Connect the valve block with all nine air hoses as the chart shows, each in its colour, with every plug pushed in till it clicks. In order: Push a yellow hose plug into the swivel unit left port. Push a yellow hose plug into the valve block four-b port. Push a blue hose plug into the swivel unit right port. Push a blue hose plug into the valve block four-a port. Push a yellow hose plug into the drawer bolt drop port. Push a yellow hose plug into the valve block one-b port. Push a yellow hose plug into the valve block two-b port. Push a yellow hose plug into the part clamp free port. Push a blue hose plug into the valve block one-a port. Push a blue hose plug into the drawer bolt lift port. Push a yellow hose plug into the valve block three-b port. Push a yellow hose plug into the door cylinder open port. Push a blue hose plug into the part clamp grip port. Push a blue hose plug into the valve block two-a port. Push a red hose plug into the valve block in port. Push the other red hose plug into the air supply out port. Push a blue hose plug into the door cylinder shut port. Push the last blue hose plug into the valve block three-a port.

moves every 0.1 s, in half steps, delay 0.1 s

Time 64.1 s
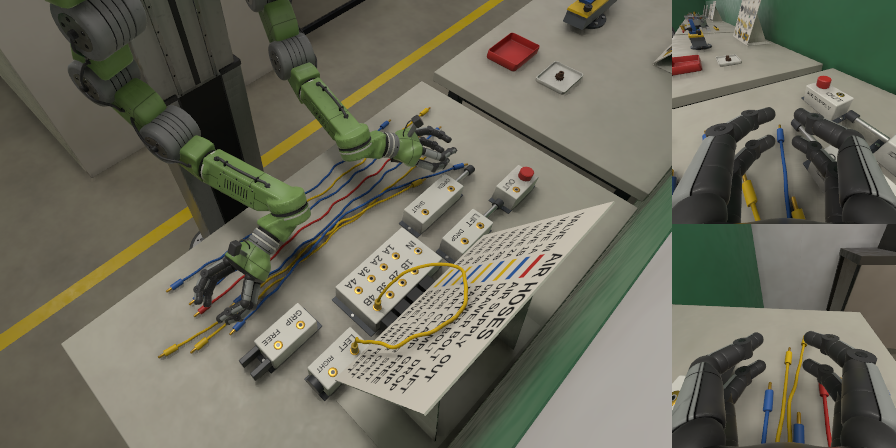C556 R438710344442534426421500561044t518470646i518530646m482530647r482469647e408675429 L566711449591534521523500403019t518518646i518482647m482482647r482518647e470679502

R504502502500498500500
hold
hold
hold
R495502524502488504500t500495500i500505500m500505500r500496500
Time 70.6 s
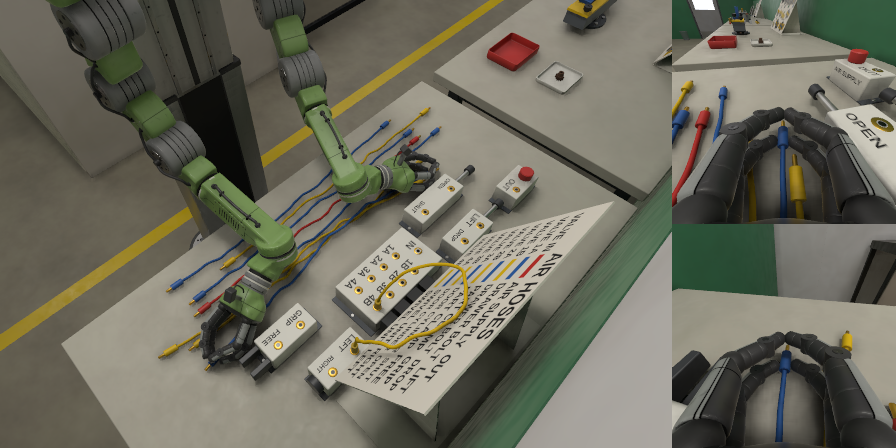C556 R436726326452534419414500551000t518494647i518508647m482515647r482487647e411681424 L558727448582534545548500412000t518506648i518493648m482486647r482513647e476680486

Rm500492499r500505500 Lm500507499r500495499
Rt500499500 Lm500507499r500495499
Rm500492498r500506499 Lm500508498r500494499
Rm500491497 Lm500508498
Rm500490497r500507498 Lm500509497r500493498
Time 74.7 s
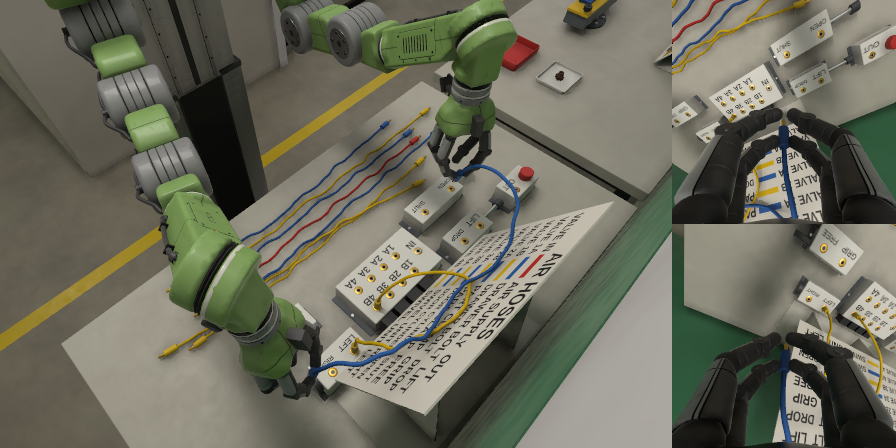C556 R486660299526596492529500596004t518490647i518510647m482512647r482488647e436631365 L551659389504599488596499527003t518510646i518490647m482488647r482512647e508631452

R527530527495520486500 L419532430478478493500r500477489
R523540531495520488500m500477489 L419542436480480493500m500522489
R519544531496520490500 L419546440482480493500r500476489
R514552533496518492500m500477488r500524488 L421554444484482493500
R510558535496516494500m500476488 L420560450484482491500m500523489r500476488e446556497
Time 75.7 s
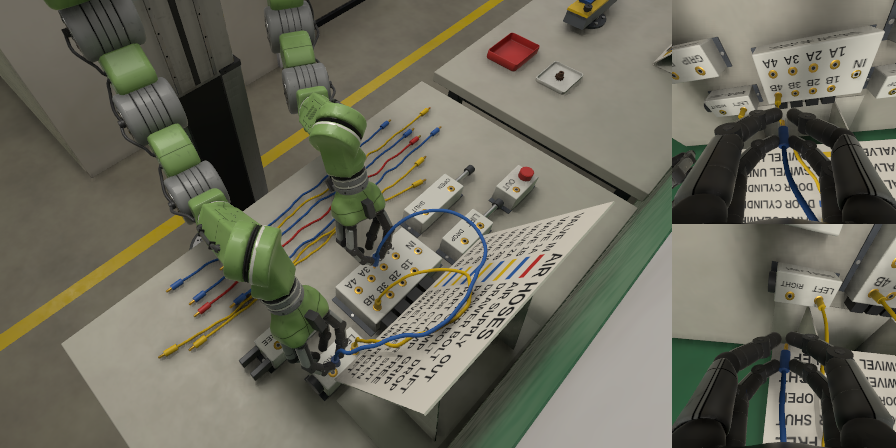C556 R493688314535590475558500582004t518490647i518510647m482512647r482488647e433667384 L512688362523591467583499556003t518510646i518490647m482488647r482512647e482662450

R487564525498506498500m500474487r500526487 L466566506494494498500
R489544518 L482546509r500473486
R491530514e489506516 L490530510m500525487e498514508
R496516508m500473486r500526486 L494516506e498512502
R498508506r500527486 L498506504e500508502
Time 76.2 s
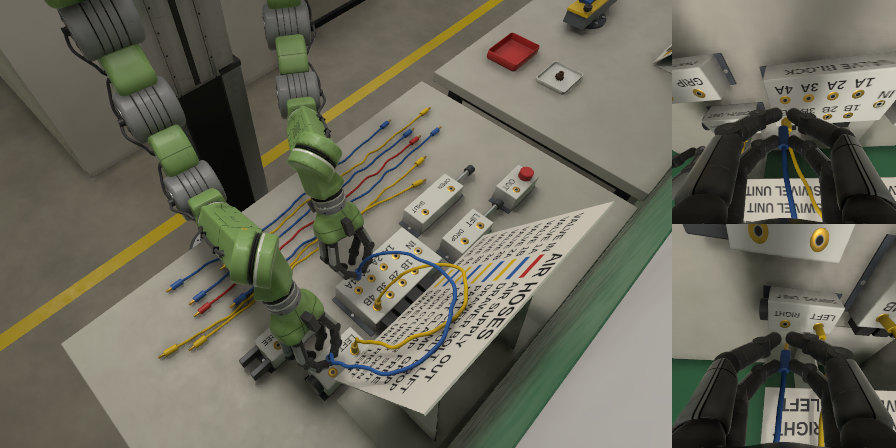C556 R491702318535590473561500579004t518490647i518510647m482512647r482488647e428676393 L505702362526590465580500559003t518510646i518490647m482488647r482512647e476671456

Lr500472485e500504500
hold
Rm500472485 L500498504m500526486
Rr500528485
Lr500471484
hold
Rm500471484 Lm500527486
Rr500529485
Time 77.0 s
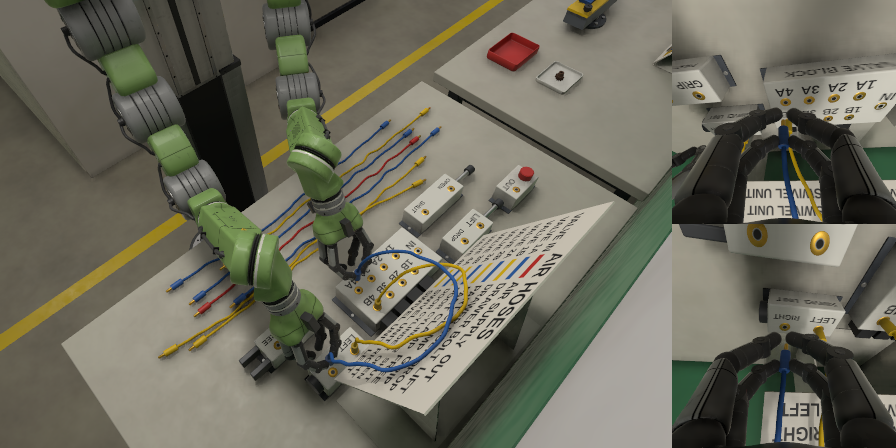C556 R491703318535590473561500579004t518490647i518510647m482512647r482488647e427677393 L505703362526590465581500559003t518510646i518490647m482488647r482512647e476672456

R500496504 L500498504m500527485r500470483
Rm500470484r500529484
Rm500470483
Lm500528485
R502512502496500506500r500530484 L502512502502500498500r500469482
R508536502489500514500m500469483 L506538502506500496500
R510546502489500516500r500530483 L506548502508500496500m500528484
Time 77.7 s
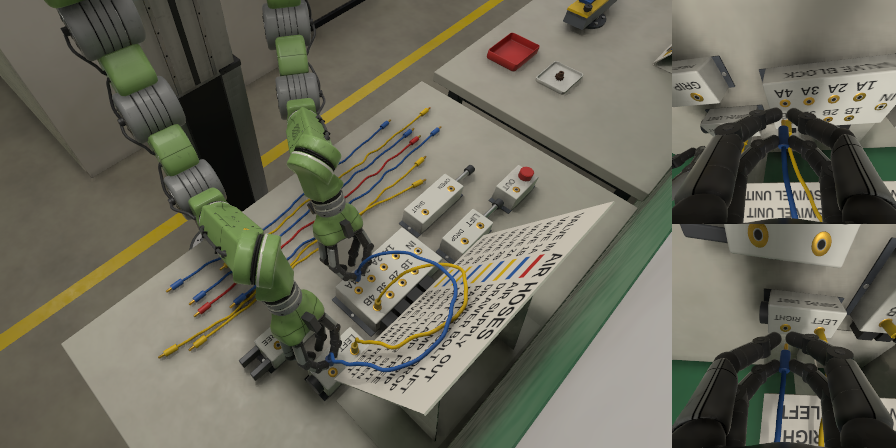C556 R491704318533590472561503579004t518490647i518510647m482512647r482488647e427677394 L505704363527590466581499559003t518510646i518490647m482488647r482512647e476672456

R508538502494502510500m500469482 L504538502m500529484
R502522502r500531483 L502522502
R500514504498500500500m500468482 L500516504r500468482
R498512504 L498512504r500468481
R500512504 L498510502m500530483
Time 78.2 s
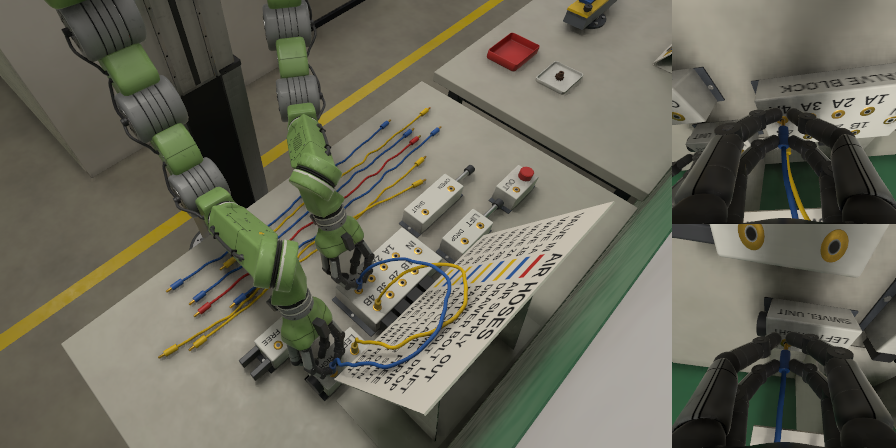C556 R492712318528591468561510579004t518490647i518510647m482512647r482488647e429678396 L506713363528591469581496559003t518510646i518490647m482488647r482512647e476674456

R500508504m500468481r500532482 L500508502
Rm500467481
R500502502 L502504504r500467481
hold
Lm500531482
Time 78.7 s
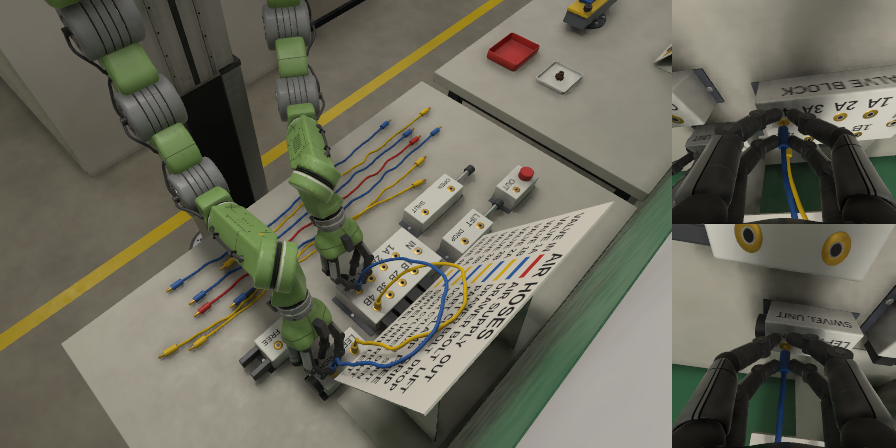C556 R492714318528590467561510579004t518490647i518510647m482512647r482488647e428679397 L506714362528591468581496559003t518510646i518490647m482488647r482512647e476674457

R500502502504500504500m500467480r500533481 L500502502506500504500r500467480
R502500502511502515500m500466480 L502500502516498511500
R504500500517504523500 L502500500523498517500r500466480
R504500500521504527500 L504500498527498521500m500532482
R502502502517502523500 L502504500523498519500
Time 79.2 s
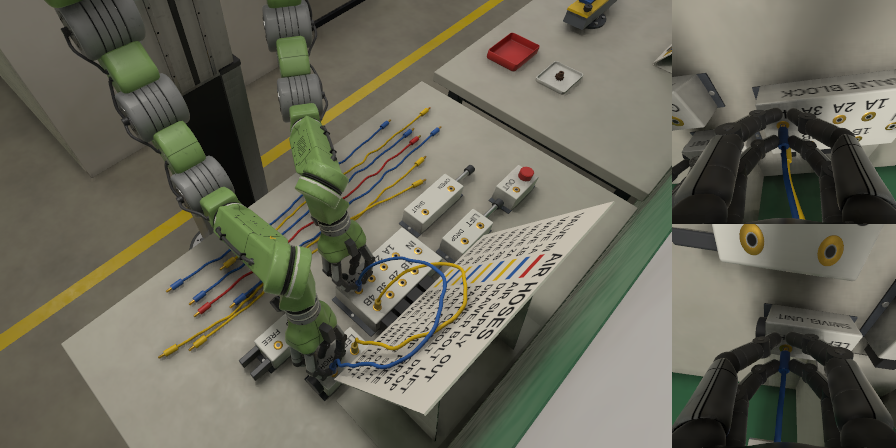C556 R492714318518595475561510579004t518490647i518510647m482512647r482488647e432674393 L506714362521596479580496559003t518510646i518490647m482488647r482512647e478670452

R500510504509500514500r500534480 L500512506
R496522506m500465480 L496522510m500532481r500466479
R496532508502500502500 L496532510r500465479
R496534506m500465480 L496534508
L500524504m500533481
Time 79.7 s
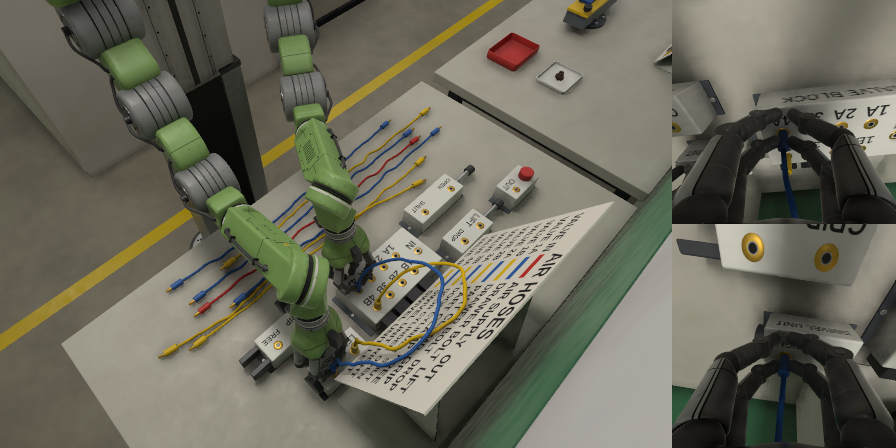C556 R492716318510597480561510579003t518490647i518509646m482511647r482488647e437668389 L506716363515598485580497560003t518510646i518490647m482488646r482511646e480665446

R500516500r500535480 L500518504
R500508500 L502510502
R500502500t500495500i500508502m500471482r500530482 L502504500t500506500i500494500m500528484r500471482
Rt500490500i500514501m500476484r500525483 Lt500509500i500490500m500523485r500476484
Ri500516501m500477484r500524483 Lm500522485r500477484
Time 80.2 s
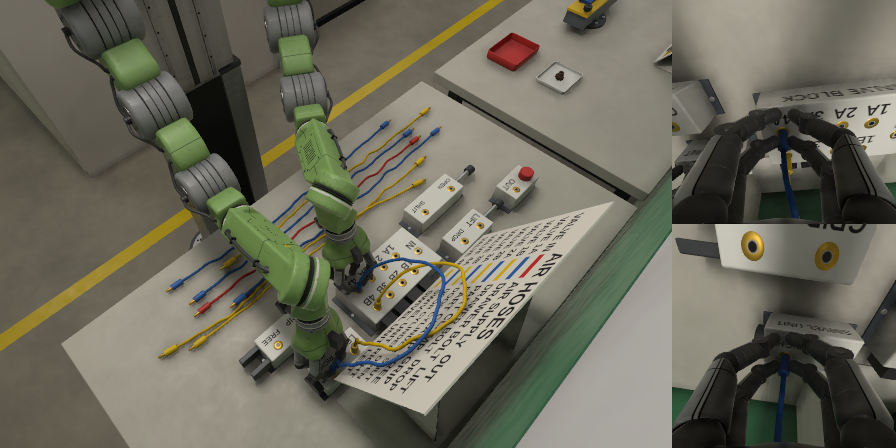C556 R492716318510598481561510579006t518488647i518510646m482511646r482488647e437668389 L506716362515598486580497560008t518513646i518488646m482488646r482511646e481665446

Ri500516501m500479485r500522484 Lm500520486r500479485
Ri500515503m500480487r500521487 Lt500502500m500519489r500480487
Ri500515504m500481489r500519488 Li500495501m500518490r500481489
Rm500482490r500518489 Li500494502m500517492r500483491
Ri500515505m500483491r500517490 Lm500516493r500484492
Ri500516505m500484492r500515491 Li500493503m500515494r500485493
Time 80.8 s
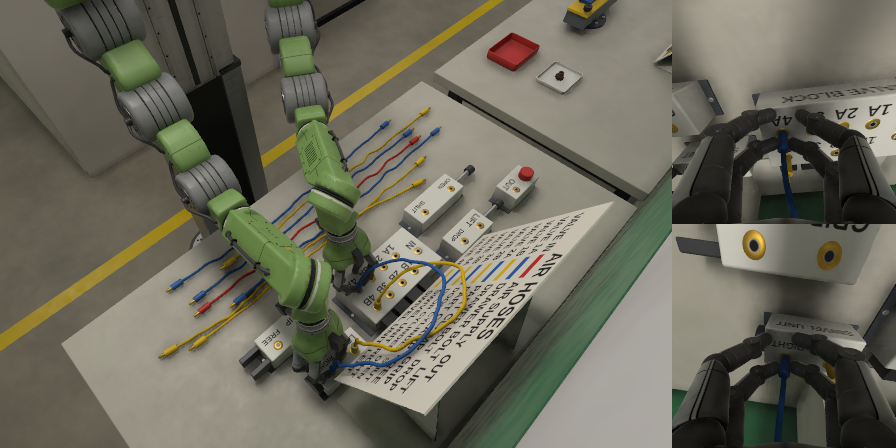C556 R492716318509598482560509579020t518480647i518516644m482513643r482488644e437668388 L506716362514598487580496560019t518519646i518484645m482488643r482512643e481664446

Rm500485493r500514493 Lm500514495r500486494
Ri500517506m500486494r500513493 Li500492503m500512495r500488495
Ri500518506m500487495r500512494 Li500492503m500511496r500489496
Ri500518506m500488495r500511495 Li500492503m500510496r500490496
Ri500518506m500489496r500509496 Li500491503m500509497r500491497
Ri500518506m500490496r500508497 Lm500508498r500493498
Rm500491497r500506498 Li500491503m500507499r500494498
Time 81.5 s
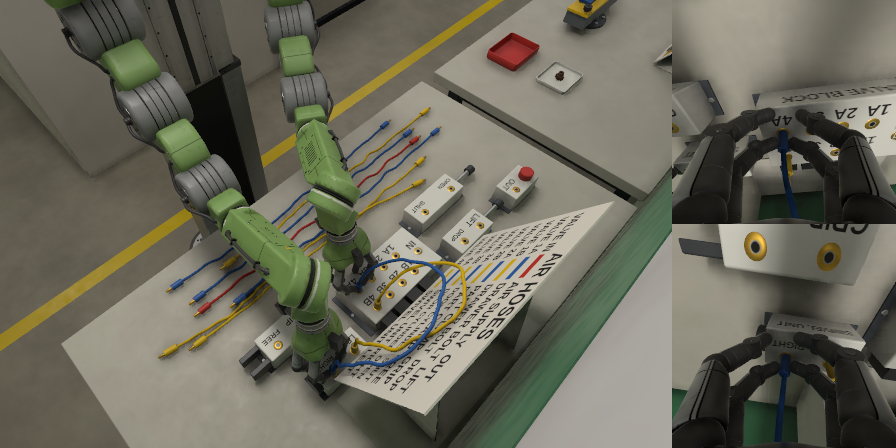C556 R492716318509598482560509579022t518480647i518518645m482513644r482488644e437667388 L506716363514598487580496560021t518519646i518482646m482487644r482512644e481664446

Ri500518505m500492497r500505498 Lm500505499r500495499
Rm500493498r500504499 Li500492502m500504499r500496499
Ri500518504m500494498r500503499 Li500492502m500503499r500497499
R502500504m500496499r500502500 L500498504m500502499r500499499
R502490504m500497499r500501500 L500486504m500501500r500499500
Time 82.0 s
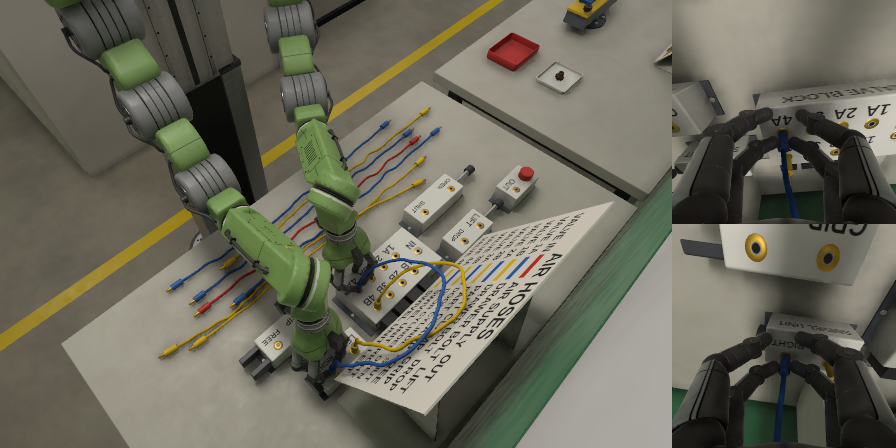C556 R491715318509598482560509579024t518480647i518520647m482513645r482487645e437667388 L506716363514598487580497560024t518519646i518479647m482487645r482513645e481664446

R496478506m500498499r500500499 L500472508502502498500m500499500r500501500
R490464510498498502500i500509502m500499500r500499500 L499458514506508498500i500502499r500502501
R481456511500494508500i500493498m500501500r500499500 L497456522514514499500i500506498m500498500r500504501
R477462513503486518500i500486496m500504501r500496501 L499464526522520497500i500507498m500496501r500505501
R474468509505480524500i500485496m500506502r500495502 L501472526528524493500m500495501r500505501
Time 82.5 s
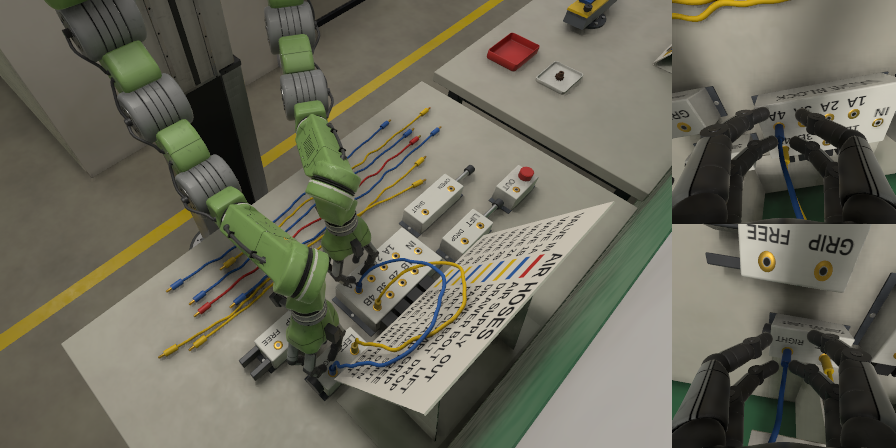C556 R489709320506598482558511581036t518480647i518532650m482513645r482486645e437668389 L506708366514599492584492554026t518520646i518477647m482485645r482515645e481662445

R470474509507478528500m500506502 L505478528532526494500
R466476508505480530500t500501500i500496499m500502501r500499501 L506480532532526492500t500499500i500502499m500500501r500500501
R459478512505480530500t500505498i500494497m500494498r500506498 L510480539532526492500t500495498i500508497m500508498r500492498
R451478514503480530500t500502500i500498500m500499500r500501500 L512482545531524489500t500499500i500503500m500502500r500498500
R443480515503478530500m500501500 L516482553531524489500t500493498i500510497m500509497r500491497
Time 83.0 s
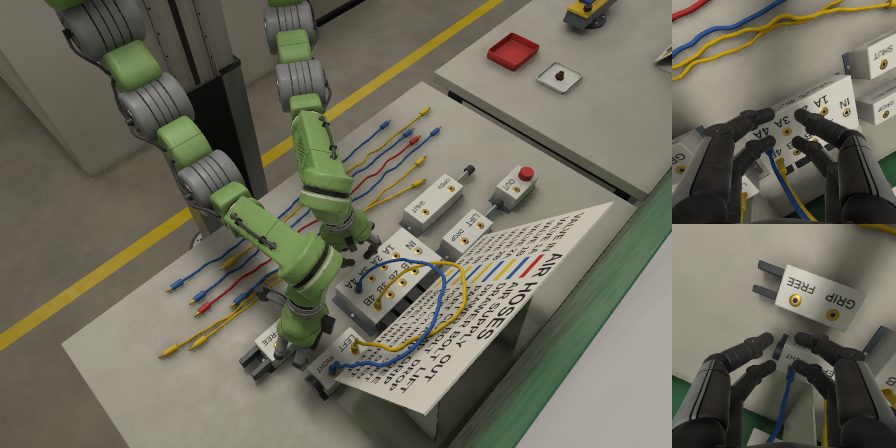C556 R480703322485598486538519591020t518483646i518518646m482515646r482484646e440663387 L508703374522596515592475528017t518517646i518484645m482485646r482515646e480652441

R439484515502478532500r500497501 L519486559531526489500t500501501i500497501m500496501r500504501
R433486515502480532500 L525488565533526488500i500497501
R429490513500480532500 L531490572533526488500
R423492512500480532500 L536492578531526489500t500502501
R419494512502480532500 L544496586530526491500
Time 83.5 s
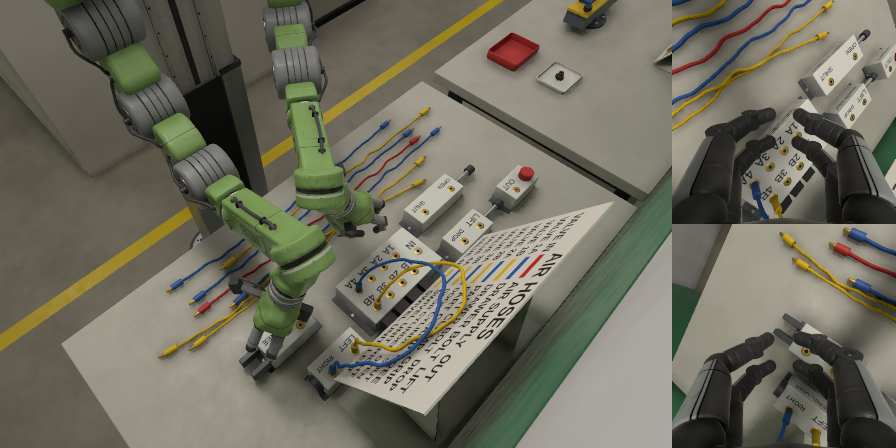C556 R463700324463591482515525596020t518482647i518519647m482518646r482482646e437663391 L515700390537587533592462499018t518517646i518483646m482483646r482518646e478647445

R415494514502480532500 L550498590532528492500
R411498512502480532500 L554500595532528492500e503526554
R411502510502480532500 L558502595532526494500
R412504508502480532500 L560506593532526496500
R416506508503480530500 L562510589534526496500
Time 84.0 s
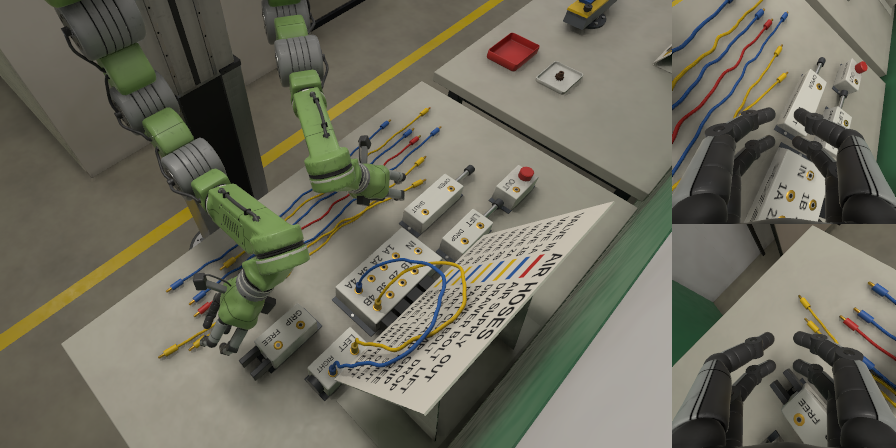C556 R441700327444579476491523597020t518482647i518519647m482518646r482482646e428667399 L528699412551575543586461467019t518518647i518482646m482482646r482518646e478651459

R418508508501480530500 L558512583534526498500
R424510506501480530500 L556512577534526498500
R428514507500480532500 L551514568532526498500e500530544
R434516505500480532500e481526519 L547518562532526496500e496536540
R442520505501480530500 L542518554532526496500
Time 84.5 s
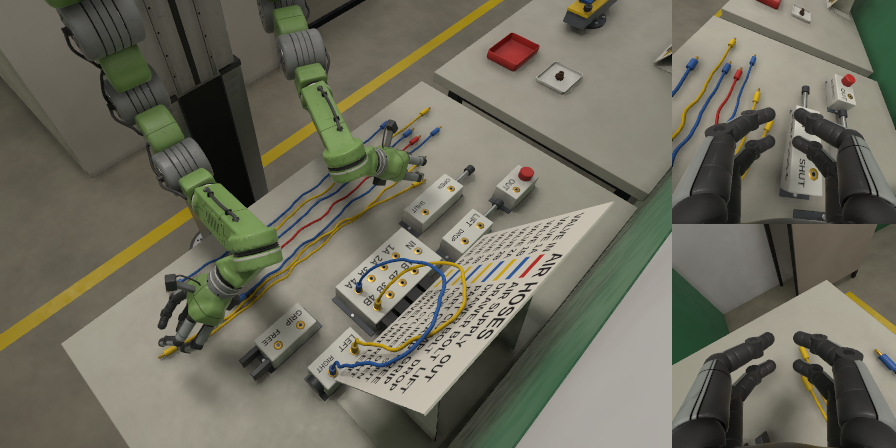C556 R420702328431563466469516594020t518482647i518519647m482518646r482482646e419676408 L543702431563560549574474438019t518518647i518482646m482482646r482518646e479656472

R450520504499478530500 L536520546532526496500
R456524506499478530500 L528522537532526494500
R466524504497478530500 L523522529532526492500
R476524505497480526500 L515524521528524493500
R486522503497482522500 L507522512522522493500
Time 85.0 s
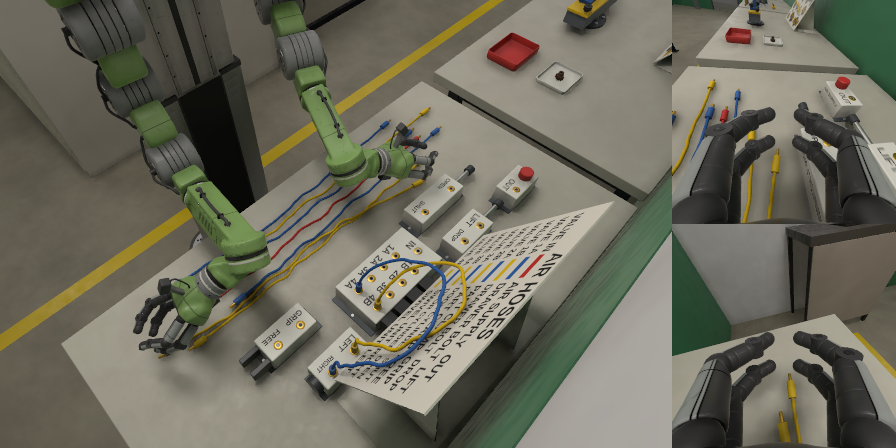C556 R409708328424544452449505586020t518482647i518518647m482518646r482482646e410683418 L552707441576543548557491418019t518518647i518482646m482482646r482518646e477663480

R492516504497486518500 L504516506516516495500
R496512504497490512500 L500510504512512497500
R498508502500494506500 L500506502508506498500
R500504502 L498504502504504498500
R500500502500500502500
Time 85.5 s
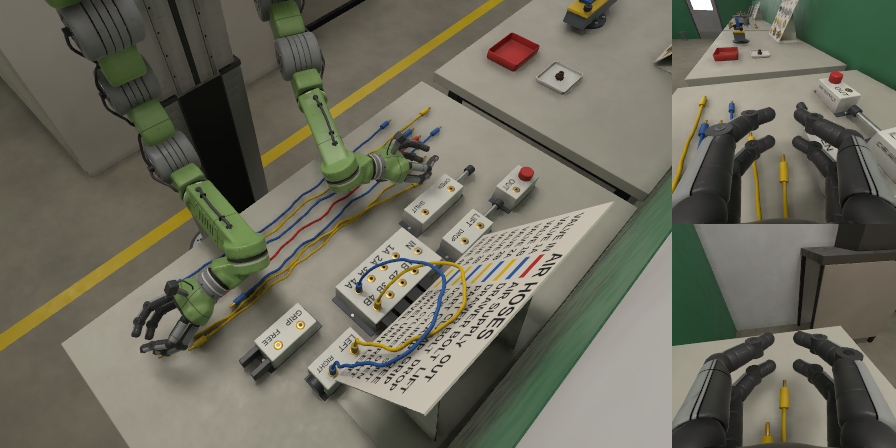C556 R407711328425535444441500580020t518482647i518518647m482518646r482482646e407686423 L553710442583535544547500412019t518518647i518482646m482482646r482518646e476666483

hold
L500498502
Re500464500
Re500464500
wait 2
R514518511500502500500 L488518493
R527540517500504500500 L477540487
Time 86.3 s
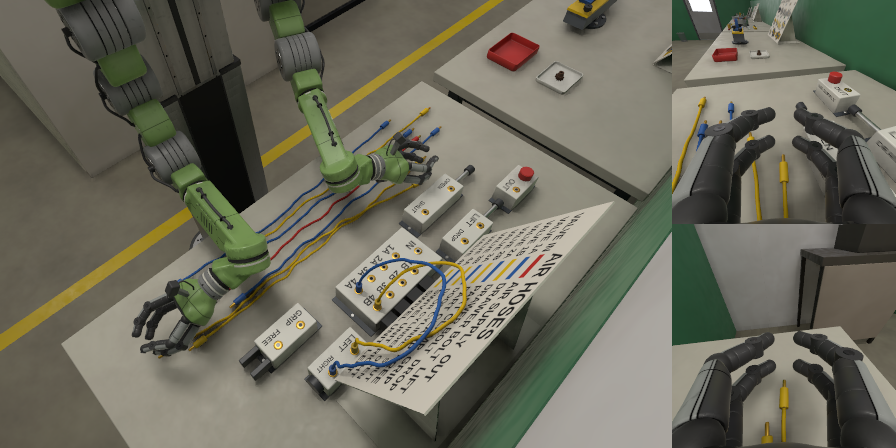C556 R408711328424534445441500581020t518482647i518518647m482518646r482482646e407686423 L553711441583534544547500411019t518518647i518482646m482482646r482518646e475666483

R525554515500504500500 L479556487
R516556509 L488560493
R506548506500502500500 L494550498
R502534504 L496536502
R500520504 L498520502
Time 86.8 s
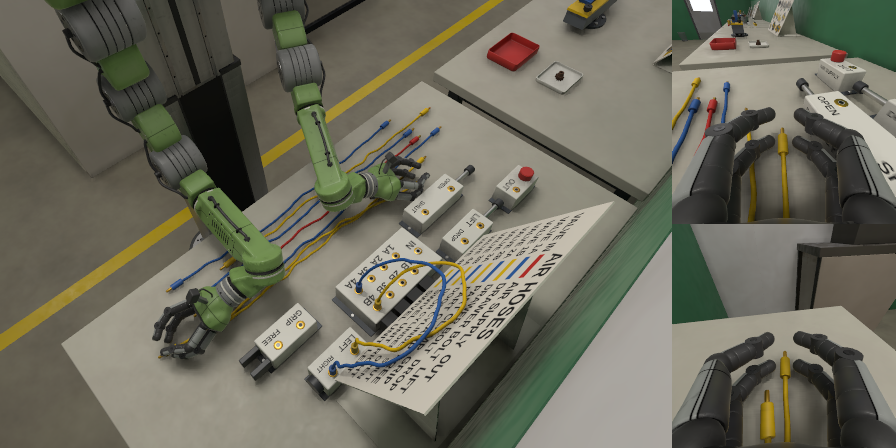C556 R412724330422534447443500582020t518482647i518518647m482518646r482482646e410687421 L549724439583534544547500412019t518518647i518482646m482482646r482518646e476670479

R498512504500500498500 L498512504
R500506502 L498506502
R500504500 L500506502
hold
R498502502
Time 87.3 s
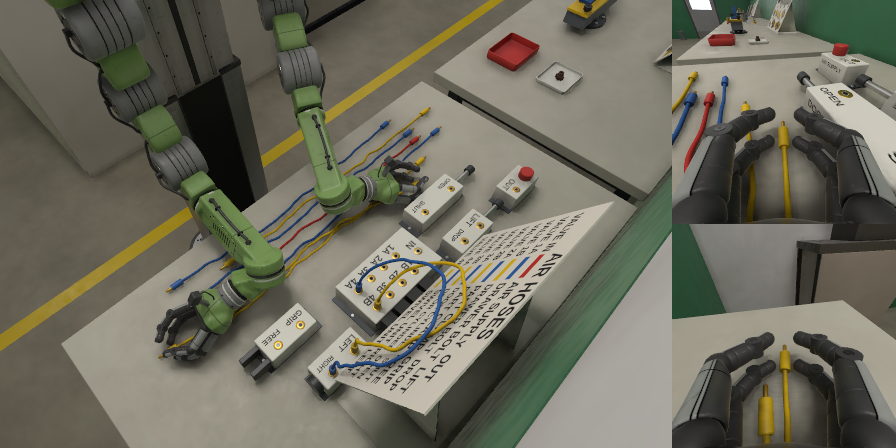C556 R412726331423534447443500582020t518482647i518518647m482518646r482482646e411688420 L549727439583534544546500411019t518518647i518482646m482481646r482518646e476671478

hold
Rt500506500i500494500m500496500r500504500 Lt500494500i500504500m500505500r500496500
hold
Rt500506500r500505500 Lt500494500i500504500r500496500
Rt500506500i500494500m500495500r500505500 L500502502t500494500i500504500m500506500r500495500
Rt500506500i500494500m500495500r500505500 Lt500494499i500504500m500506499r500495500
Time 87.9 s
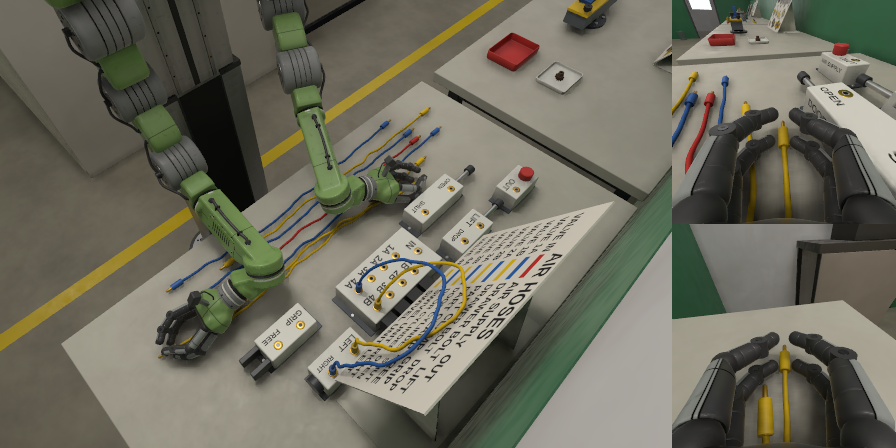C556 R412726331423534447443500582009t518488647i518513647m482516647r482485647e411688420 L549727439583534544546501411009t518512647i518486646m482482647r482515646e476671478

Rt500506500i500494500m500495500r500505500 Lt500494500i500504500m500507499r500495500
Rt500504500i500494500m500499500r500501500 Lt500495500i500505500m500508499r500495500
Rt500504498i500494497m500493497r500507497 Lt500496500i500505500m500504499r500499500
Rt500502498i500495497r500506497 Lt500504500i500500501m500508499r500498500
Rt500500498i500499498m500494498r500505498 Li500499500m500509498r500498499
